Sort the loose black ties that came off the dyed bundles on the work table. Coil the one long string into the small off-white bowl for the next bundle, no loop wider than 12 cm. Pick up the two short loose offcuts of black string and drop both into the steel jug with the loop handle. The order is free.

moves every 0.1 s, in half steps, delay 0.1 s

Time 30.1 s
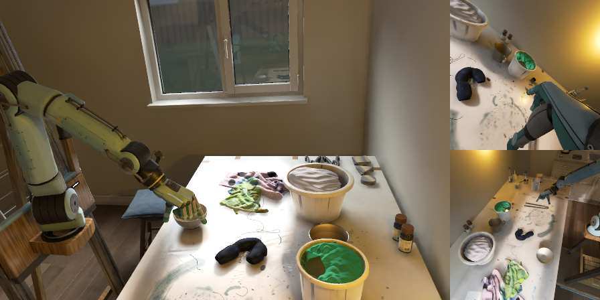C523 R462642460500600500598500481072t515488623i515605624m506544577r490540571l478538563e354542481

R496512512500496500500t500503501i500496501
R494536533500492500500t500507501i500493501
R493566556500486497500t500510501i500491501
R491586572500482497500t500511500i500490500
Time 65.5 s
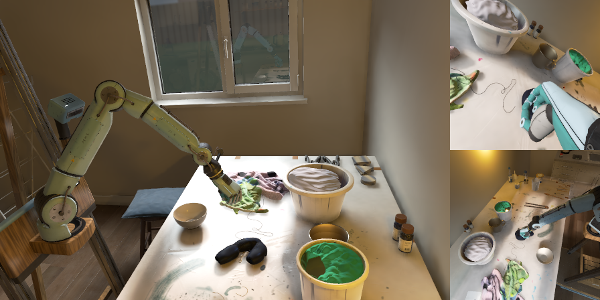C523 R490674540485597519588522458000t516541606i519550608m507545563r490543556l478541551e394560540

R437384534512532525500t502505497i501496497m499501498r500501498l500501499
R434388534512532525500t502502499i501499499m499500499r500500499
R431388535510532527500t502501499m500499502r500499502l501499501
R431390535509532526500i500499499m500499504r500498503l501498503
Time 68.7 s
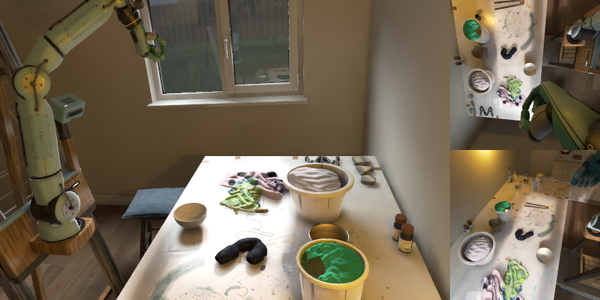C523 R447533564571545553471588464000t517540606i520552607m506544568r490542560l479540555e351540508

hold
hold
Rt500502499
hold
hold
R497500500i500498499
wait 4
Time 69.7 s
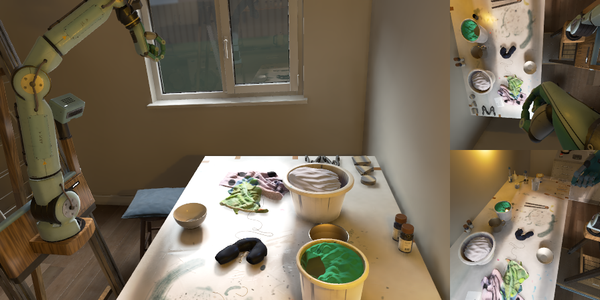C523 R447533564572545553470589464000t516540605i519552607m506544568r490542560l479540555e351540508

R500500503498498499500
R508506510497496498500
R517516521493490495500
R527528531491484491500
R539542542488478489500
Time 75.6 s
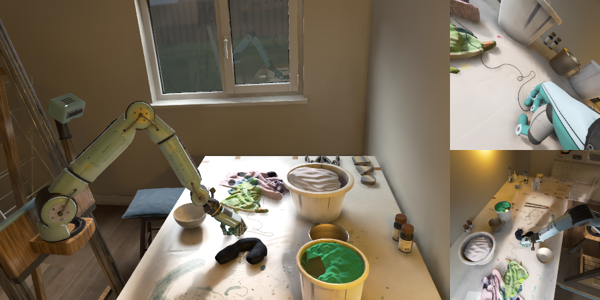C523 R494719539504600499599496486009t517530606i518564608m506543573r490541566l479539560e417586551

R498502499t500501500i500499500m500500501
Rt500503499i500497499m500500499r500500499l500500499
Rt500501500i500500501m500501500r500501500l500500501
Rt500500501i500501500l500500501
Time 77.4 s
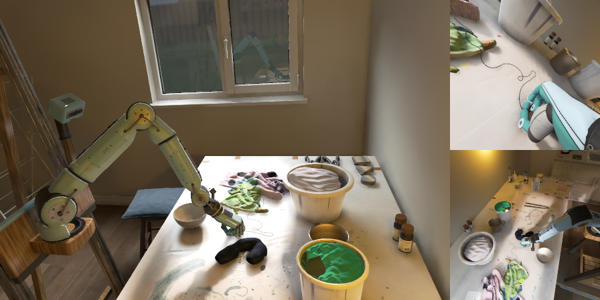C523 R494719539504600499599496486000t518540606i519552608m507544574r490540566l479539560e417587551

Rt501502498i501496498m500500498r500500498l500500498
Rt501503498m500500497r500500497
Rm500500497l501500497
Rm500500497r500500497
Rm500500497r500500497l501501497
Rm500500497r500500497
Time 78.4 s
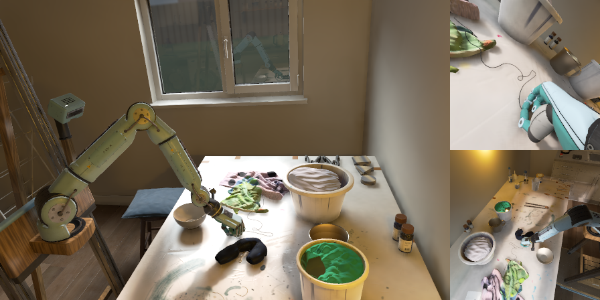C523 R494719539504600499599496486000t518540606i519551607m507544566r490540559l479540553e417587551

R497478500m500501498r500501498
R497458500t501508496i502493496m500501498r500501498
R498438499l500501499
R498424499r500501499
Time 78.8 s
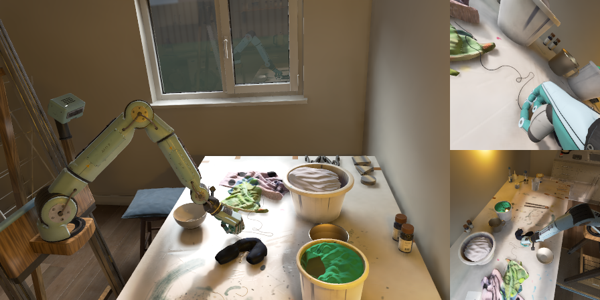C523 R494714539504600499599496486000t518540606i519550607m507545563r490541557l479541552e414583550

R498428499r500501499l500501499
R497452500
Rr499501499
hold
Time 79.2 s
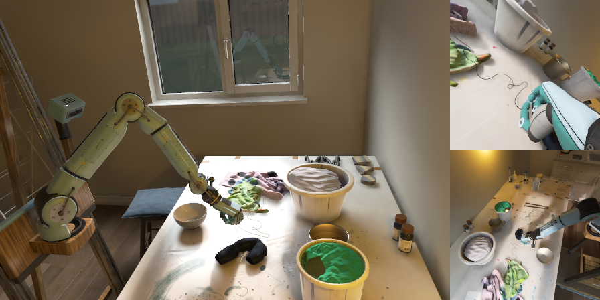C523 R494705539504600499599496486000t518540606i519550608m507545563r490542556l478542551e410577548

hold
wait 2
R498472499507508507500
R498444499514518515500
R494410498519526521500
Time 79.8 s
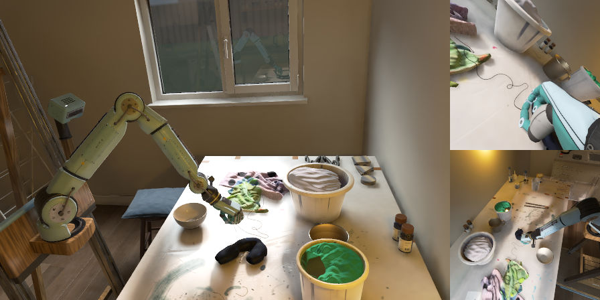C523 R494703539502600500599498484000t518540606i519550608m507545563r489543556l478542551e408574546

R485392504520530524500
R476378510520530524500
R467374516517530524500
R459376520517530524500
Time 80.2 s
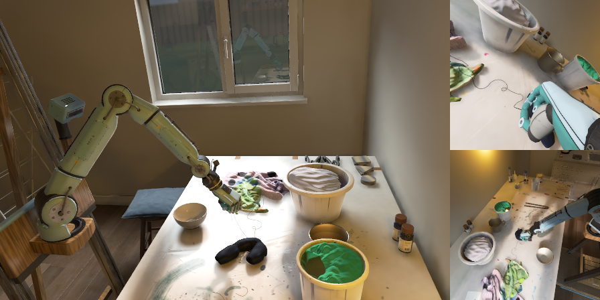C523 R491685540490599513594514468000t518540606i519550608m507545563r489543556l478542551e398564541

R451380522514532525500
R446382525513532526500
R442384527512532525500
R439386531510532527500
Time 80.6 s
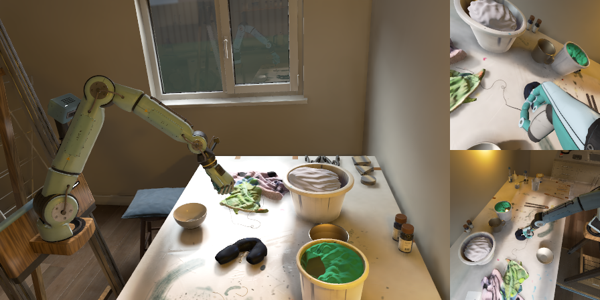C523 R483664544479595525583530453000t518540606i519550607m507545563r489543556l478542551e386556540

R437388531509532526500
R435390533508532527500
R434390532507532525500
R434390532507534522500
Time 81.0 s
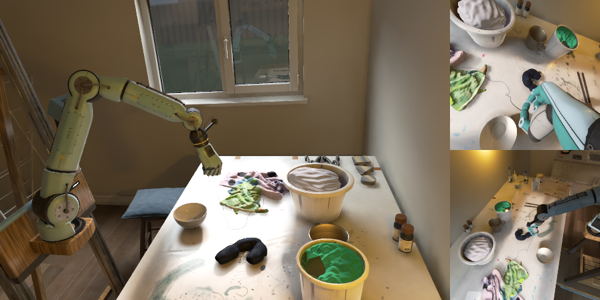C523 R472645550472589535567545441000t518540606i519550607m507545563r489543556l478542551e376551537

R432388530507536515500
R434388532508540506500
R433386529510542497500
R435384530510544492500
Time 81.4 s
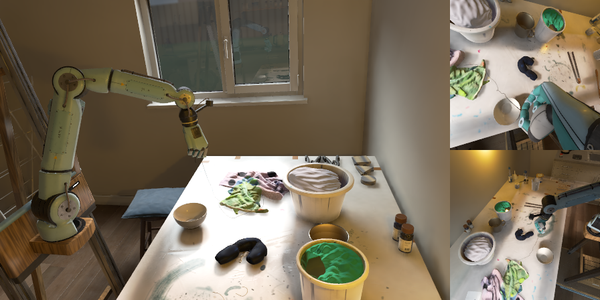C523 R462629555473586544551552431000t518540606i519550607m507545563r489543556l478542551e369547532

R437382527511544491500
R442382523511544491500
R447380519511544491500
R457376516513544492500
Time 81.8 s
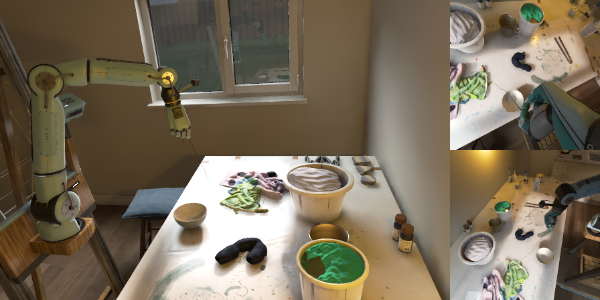C523 R452609561490583554535554423000t518540606i519550607m507545563r489543556l478542551e356541518

R466372513516544492500
R478370507516544492500
R486370502516544492500
R490372500517544493500
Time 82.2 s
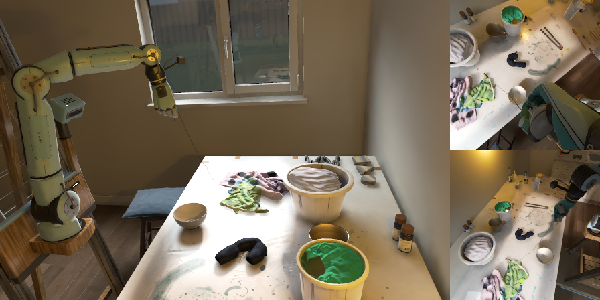C523 R447584563512578561515560421000t518540606i519550607m507545563r489543556l478542551e351540506

R491376499519544494500
R493384500519544494500
R493390500519542494500
R493400503521542495500
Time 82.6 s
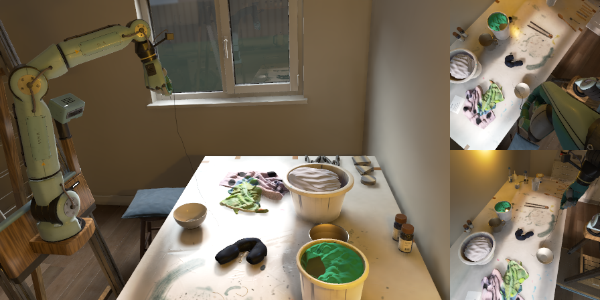C523 R447563563532571563497567426000t518540606i519550607m507545563r489543556l478542551e351540506

R492408501521542495500
R493418500522542496500
R494426501523542494500
R494436501525540496500
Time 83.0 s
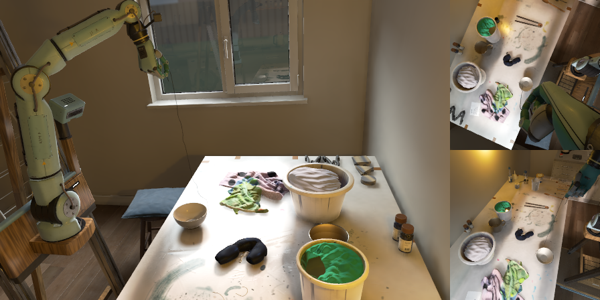C523 R446547563550562561482576438000t518540606i519550607m507545563r489543556l478542551e352540508

R494444501525540496500
R494452501524540497500
R494460501524538497500
R496474502518526498500
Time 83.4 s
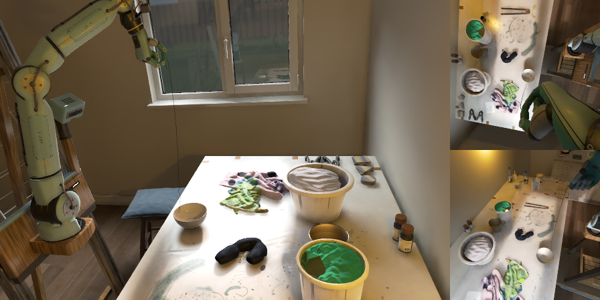C523 R446538563565552555471584455000t518540606i519550607m507545563r489543556l478542551e352540508

hold
R497496500
hold
hold
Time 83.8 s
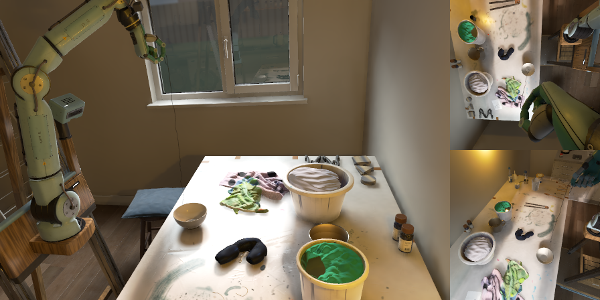C523 R446535563570548553468587463000t518540606i519550607m507545563r489543556l478542551e351540507

hold
hold
hold
R497500500
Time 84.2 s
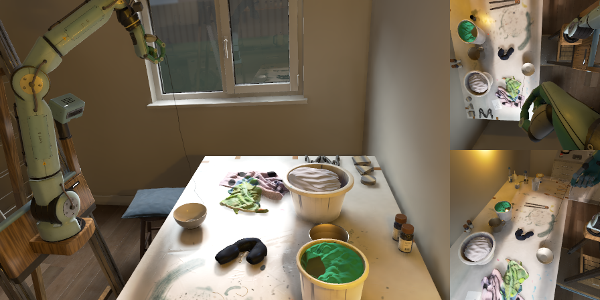C523 R446535563570548553468587463000t518540606i519550607m507545563r489543556l478542551e351540507

hold
hold
hold
hold
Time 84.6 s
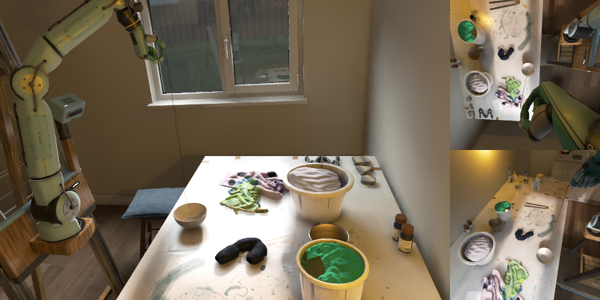C523 R446536563570548553468587463000t518540606i519550607m507545563r489543556l478542551e351540507

hold
hold
hold
hold
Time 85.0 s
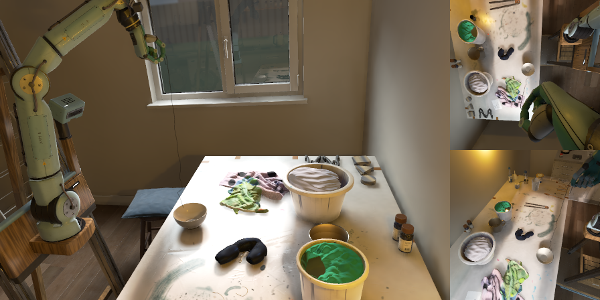C523 R446536563570548553468587463000t518540606i519550607m507545563r489543556l478542551e351540507

hold
hold
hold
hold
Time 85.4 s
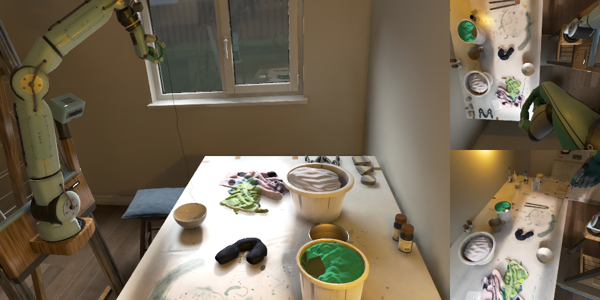C523 R446536563570548553468587463000t518540606i519550607m507545563r489543556l478542551e351540507

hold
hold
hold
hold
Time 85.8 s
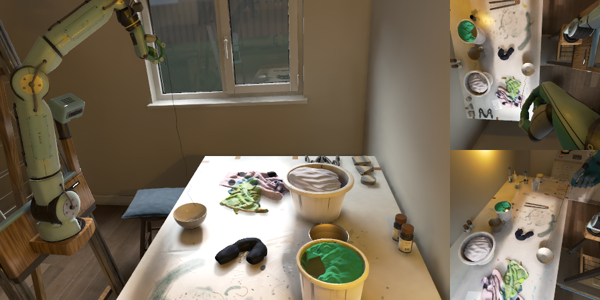C523 R446536563570548553468587463000t518540606i519550607m507545563r489543556l478542551e351540507

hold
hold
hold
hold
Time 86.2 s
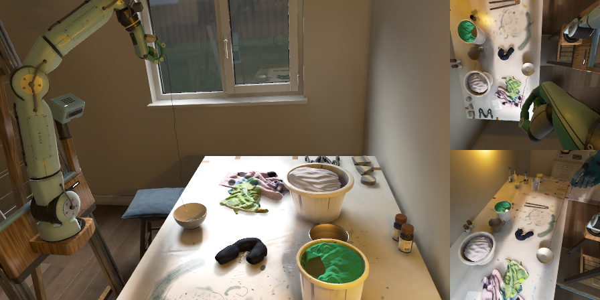C523 R446536563570548553468587463000t518540606i519550607m507545563r489543556l478542551e351540507

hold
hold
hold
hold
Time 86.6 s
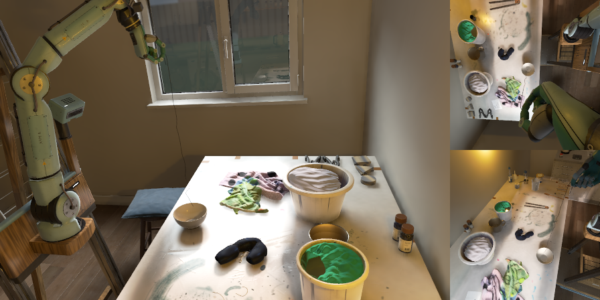C523 R446536563570548553468587463000t518540606i519550607m507545563r489543556l478542551e351540507

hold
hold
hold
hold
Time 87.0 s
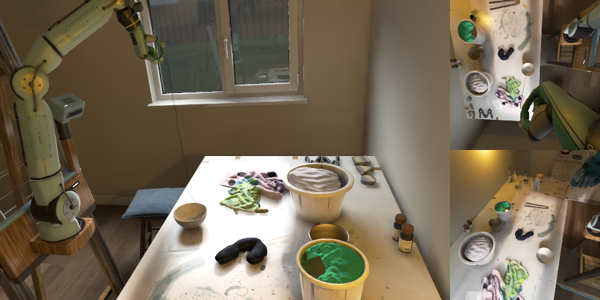C523 R446536563570548553468587463000t518540606i519550607m507545563r489543556l478542551e351540507

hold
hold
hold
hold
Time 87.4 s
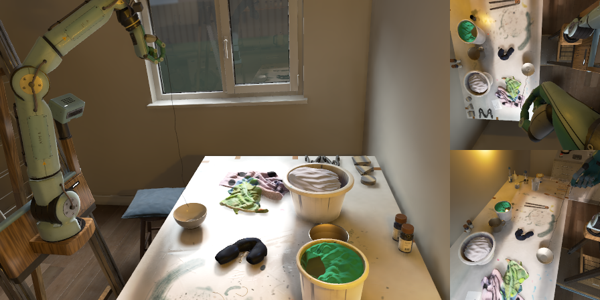C523 R446536563570548553468587463000t518540606i519550607m507545563r489543556l478542551e351540507

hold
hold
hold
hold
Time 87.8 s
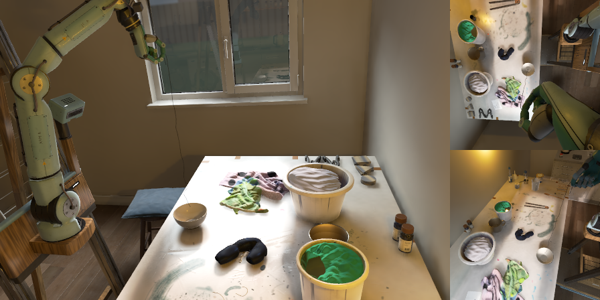C523 R446536563570548553468587463000t518540606i519550607m507545563r489543556l478542551e351540507

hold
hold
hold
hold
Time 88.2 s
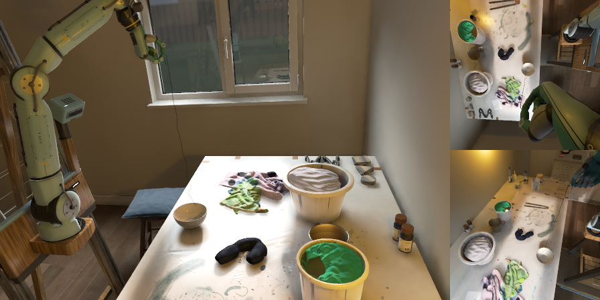C523 R446536563570548553468587463000t518540606i519550607m507545563r489543556l478542551e351540507

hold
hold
R491534513492492501500
R482570526483482503500
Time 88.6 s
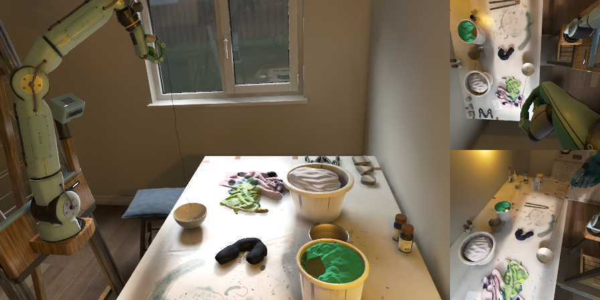C523 R446536563570548553468587463000t518540606i519550607m507545563r489543556l478542551e351540506

R463598528478474504500
R451602514479470502500
R456592476479466502500
R474580440480462501500
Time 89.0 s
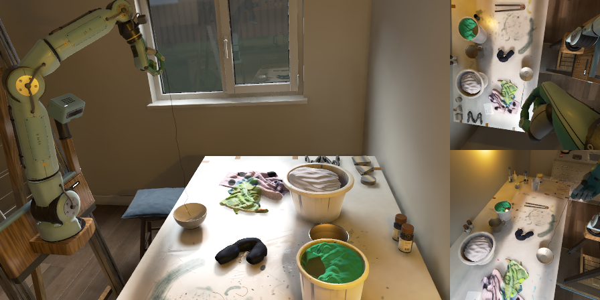C523 R440552567561556556473582449000t518540606i519550607m507545563r489543556l478542551e347539497

R512570420480458501500
R545568422478456499500
R576570451478456499500
R593570482478454499500
